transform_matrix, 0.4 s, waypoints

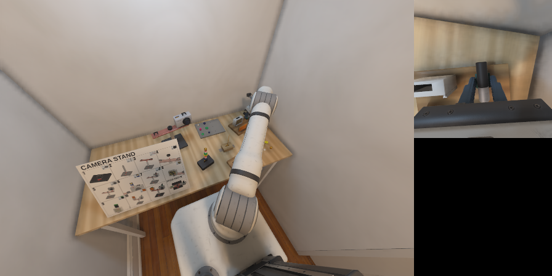R 639 -491 52, 26 5 -96, 21 -98 1, 29. Base. Camera -5 121 774, 59 -25 -77, -38 -92 0
matrix: 0.942 0.206 0.264 0.639 0.200 -0.979 0.050 -0.491 0.268 0.006 -0.963 0.052; gripper: 0.029
base: 0.000 0.000 0.000

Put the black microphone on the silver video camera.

matrix: 0.943 0.206 0.263 0.640 0.200 -0.979 0.051 -0.481 0.268 0.005 -0.963 0.101; gripper: 0.000
